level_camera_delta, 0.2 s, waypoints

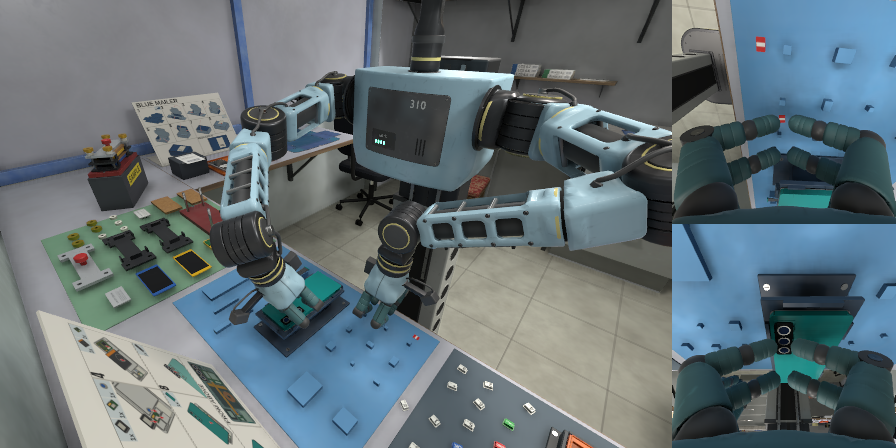R -71 442 419, 26 92 29, -75 0 67, 11, tips 19 -13 109, 19 14 109, -19 11 109, -19 -11 109. L 86 474 435, -11 99 8, -61 0 -79, 6, tips 19 11 109, 19 -11 109, -19 -11 109, -19 11 109. Base. Camera 506, 0 52 86, 100 0 0

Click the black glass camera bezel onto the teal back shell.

R503502504475500522493t500503499i500496500m500499501r500501501 L500500500500500500499t500500500i500500499m500500500r500500500 B500500500
